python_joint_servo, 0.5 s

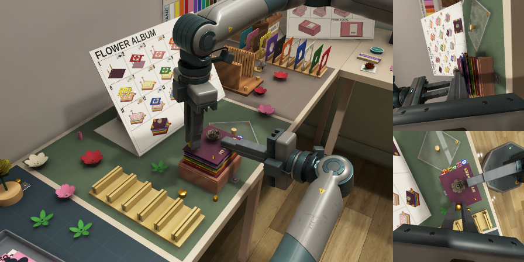R joints 95 16 -103 90 -85 78 -166, 621 -18 113, 0 0 -100, -86 51 0, 19. L joints 29 8 -79 117 -48 -90 -22, 558 -74 99, 99 -6 -15, -15 0 -99, 0. Torso joints 697. Base. Camera 252 536 631, 44 -68 -59, -83 -56 2
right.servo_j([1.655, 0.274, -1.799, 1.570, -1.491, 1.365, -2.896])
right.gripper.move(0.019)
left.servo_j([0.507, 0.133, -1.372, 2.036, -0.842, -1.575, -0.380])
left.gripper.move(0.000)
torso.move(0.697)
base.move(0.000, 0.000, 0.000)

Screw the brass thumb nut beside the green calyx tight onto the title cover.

right.servo_j([1.639, 0.269, -1.804, 1.565, -1.508, 1.356, -2.958])
right.gripper.move(0.014)
left.servo_j([0.507, 0.133, -1.371, 2.036, -0.838, -1.576, -0.380])
